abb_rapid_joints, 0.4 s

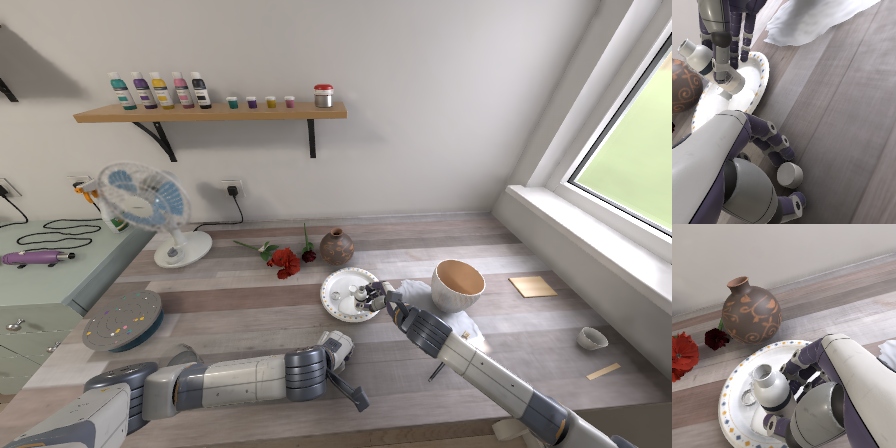R joints 20 38 -50 113 8 -41 100, 522 -40 85, 21 75 -63, 97 -26 1, 27, tips 15 25 124, 21 67 126, 3 67 125, -12 60 121, -28 62 109. L joints 31 32 -77 124 6 -78 58, 370 14 15, -1 0 -100, -91 42 0, 35, tips 15 -22 124, 23 -71 125, 7 -72 125, -10 -40 66, -21 -39 60. Torso joints 685. Base. Head 4 38. Camera 136 7 660, 79 6 -62, 8 -100 0
T_ROB_R: MoveAbsJ [20.4,37.5,-50.5,113.5,8.4,-41.4,99.7], vmax, fine, tool0;
T_ROB_R: g_MoveTo 26.7;
T_ROB_R: Set_thumb [15.1,24.9,124.2];
T_ROB_R: Set_index [21.3,66.6,125.6];
T_ROB_R: Set_middle [3.5,66.7,125.1];
T_ROB_R: Set_ring [-12.2,59.5,121.0];
T_ROB_R: Set_little [-27.5,62.2,109.5];
T_ROB_L: MoveAbsJ [30.7,31.6,-76.8,123.9,6.5,-77.8,58.3], vmax, fine, tool0;
T_ROB_L: g_MoveTo 34.6;
T_ROB_L: Set_thumb [14.8,-22.1,124.4];
T_ROB_L: Set_index [23.3,-71.5,125.2];
T_ROB_L: Set_middle [6.7,-71.9,124.8];
T_ROB_L: Set_ring [-9.9,-40.4,65.8];
T_ROB_L: Set_little [-21.3,-39.2,59.8];
Set_torso [685.4];
Set_base [0.0,0.0,0.0];
Set_head [4.3,38.0];

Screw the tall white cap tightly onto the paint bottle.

T_ROB_R: MoveAbsJ [20.4,37.5,-50.5,113.4,8.4,-41.3,99.7], vmax, fine, tool0;
T_ROB_R: g_MoveTo 11.8;
T_ROB_R: Set_thumb [17.0,48.2,117.1];
T_ROB_R: Set_index [20.5,51.7,120.9];
T_ROB_R: Set_middle [3.8,60.0,122.4];
T_ROB_R: Set_ring [-11.7,58.0,120.2];
T_ROB_R: Set_little [-27.4,62.7,109.5];
T_ROB_L: MoveAbsJ [30.6,31.6,-76.8,123.8,6.3,-77.7,58.4], vmax, fine, tool0;
T_ROB_L: g_MoveTo 22.6;
T_ROB_L: Set_thumb [14.8,-27.6,124.5];
T_ROB_L: Set_index [23.3,-64.7,125.2];
T_ROB_L: Set_middle [6.7,-65.2,124.8];
T_ROB_L: Set_little [-21.5,-39.5,59.6];
Set_base [0.0,0.1,0.0];
